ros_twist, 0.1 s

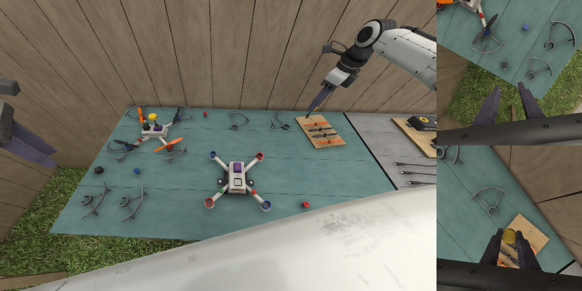R 531 -517 123, 11 5 -99, 46 -89 1, 30. L 468 402 162, 0 0 -100, -92 -39 0, 42. Base. Camera 142 -17 515, 58 -14 -80, -23 -97 0

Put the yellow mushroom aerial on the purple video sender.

right_twist: {linear: {x: -0.082, y: 0.181, z: 0.033}, angular: {x: 0.00, y: -0.04, z: 1.65}}
right_gripper: {position: 0.020}
left_twist: {linear: {x: 0.000, y: 0.000, z: 0.000}, angular: {x: 0.00, y: 0.00, z: 0.00}}
left_gripper: {position: 0.042}
cmd_vel: {linear: {x: 0.000, y: 0.000}, angular: {z: 0.00}}
